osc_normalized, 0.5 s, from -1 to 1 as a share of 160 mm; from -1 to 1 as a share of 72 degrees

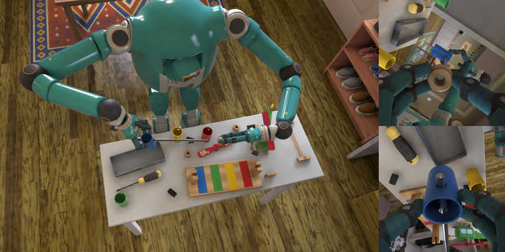R 394 -201 216, 11 41 -91, -96 27 0, 36, tips 0 -27 145, 12 26 146, -12 26 146. L 465 89 218, -10 -98 -19, 46 -21 86, 21, tips 0 19 145, 12 -20 146, -12 -19 146. Base. Camera 853 -198 1238, -42 15 -90, 23 97 6

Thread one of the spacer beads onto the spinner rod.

[0.000, 0.000, 0.000, 0.000, 0.000, 0.000, 0.66, 0.000, 0.000, 0.000, 0.000, 0.000, 0.000, 0.000, 0.000, 0.000, -0.017, -0.070, 0.023, -0.009, 0.004, -0.002, 0.90, 0.000, 0.000, 0.000, 0.000, 0.000, 0.000, 0.000, 0.000, 0.000, 0.000, 0.000, 0.000]
